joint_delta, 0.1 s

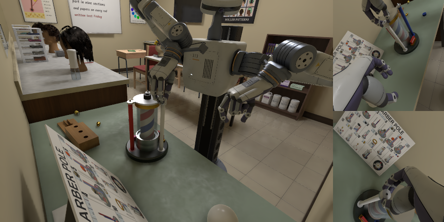R joints 133 4 -117 101 91 -61 92, 510 74 248, 0 0 -100, 100 6 0, 17, tips 14 30 125, 24 62 126, 7 62 125, -10 42 57, -22 42 51. L joints 110 87 -94 123 108 -67 -14, 422 302 225, -1 0 -100, -64 77 1, 41, tips 14 -19 125, 24 -74 125, 6 -74 125, -10 -41 66, -21 -39 60. Torso joints 575. Base. Camera 932 446 470, -69 -58 -44, -66 75 5

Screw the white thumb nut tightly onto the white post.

R480416518405565311712485t504516495i498491497m500493497r500500500l500500500 L499498499499499502500501t500500500i500499500m500500500r500500499l500500500
